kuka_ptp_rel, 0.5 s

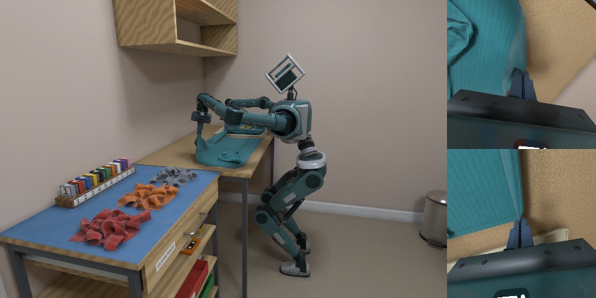R joints 97 52 -92 95 -92 87 -46, 521 -268 869, 16 -1 -99, 99 -1 16, 2. L joints 105 46 -89 89 94 -93 -39, 537 244 954, 19 -3 -98, 97 15 19, 2. Torso joints 255. Base. Camera -74 1737 1303, 28 -92 -27, -96 -29 -2

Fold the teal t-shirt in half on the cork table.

R: PTP_REL {A1 -0.11, A2 6.54, A3 0.28, A4 12.43, A5 -4.69, A6 -2.84, A7 6.25}
R: GRIP(0.8)
L: PTP_REL {A1 0.62, A2 7.95, A3 1.84, A4 17.25, A5 1.11, A6 -2.65, A7 -8.81}
L: GRIP(0.0)
